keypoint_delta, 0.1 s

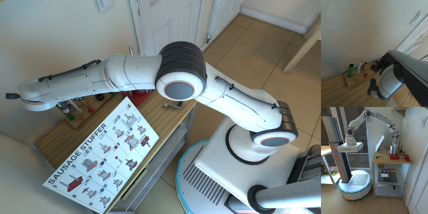R -431 638 415, -18 98 -2, 5 3 100, 13, tips 24 42 155, 25 91 157, 9 61 105, -14 57 94, -30 55 85. Base. Camera 1614, -4 86 52, 100 5 0

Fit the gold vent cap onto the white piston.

R483558508488499501492498510t500499500i500499500m500500500r500500500l500500500 B500500500
